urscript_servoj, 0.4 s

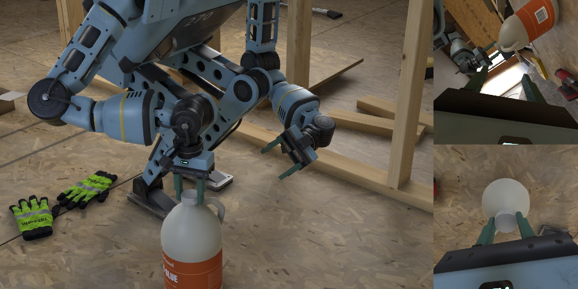R joints 31 49 -18 127 37 -90 107, 370 -321 284, -1 0 -100, -93 -36 1, 44. L joints 41 -2 -12 79 85 -78 -63, 413 -43 276, -4 -100 -8, 72 3 -69, 72. Torso joints 7. Camera 1279 -1221 1081, -60 66 -46, 74 67 -2
servoj([0.5454, 0.8483, -0.3116, 2.2235, 0.6461, -1.5744, 1.8691]) # right
rq_move(153) # right
servoj([0.7092, -0.0425, -0.2164, 1.3854, 1.4802, -1.3634, -1.0911]) # left
rq_move(88) # left
set_torso([0.007])

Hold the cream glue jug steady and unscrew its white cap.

servoj([0.6470, 0.8896, -0.3970, 2.2988, 0.6896, -1.6356, 1.6782]) # right
rq_move(176) # right
servoj([0.7062, -0.0061, -0.2674, 1.4824, 1.4197, -1.3196, -1.5197]) # left
rq_move(97) # left
